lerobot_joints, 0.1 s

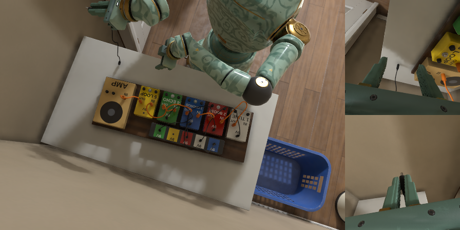R joints 152 13 -113 77 127 -144 -26, 618 -219 1248, 52 -77 -38, -83 -55 -1, 10. L joints 127 15 -104 106 108 -64 57, 505 -64 949, 28 -38 -88, 80 59 -1, 58. Torso joints 199. Base. Camera 739 277 1944, -12 -13 -98, -75 66 0
{"right_j1.pos": 152.0, "right_j2.pos": 12.9, "right_j3.pos": -113.2, "right_j4.pos": 77.4, "right_j5.pos": 126.6, "right_j6.pos": -144.4, "right_j7.pos": -25.8, "right_grip.pos": 9, "left_j1.pos": 127.1, "left_j2.pos": 15.2, "left_j3.pos": -103.5, "left_j4.pos": 106.0, "left_j5.pos": 108.4, "left_j6.pos": -63.8, "left_j7.pos": 57.4, "left_grip.pos": 53, "t1.pos": 199.2, "forward.pos": 0.0, "left.pos": 0.0, "turn_left.pos": 0.0}

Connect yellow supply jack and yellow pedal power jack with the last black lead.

{"right_j1.pos": 151.7, "right_j2.pos": 13.1, "right_j3.pos": -113.9, "right_j4.pos": 78.8, "right_j5.pos": 126.5, "right_j6.pos": -143.9, "right_j7.pos": -24.6, "right_grip.pos": 0, "left_j1.pos": 127.5, "left_j2.pos": 15.6, "left_j3.pos": -103.4, "left_j4.pos": 106.4, "left_j5.pos": 108.8, "left_j6.pos": -64.0, "left_j7.pos": 57.4, "left_grip.pos": 53, "t1.pos": 199.1, "forward.pos": 0.2, "left.pos": 0.0, "turn_left.pos": 0.0}
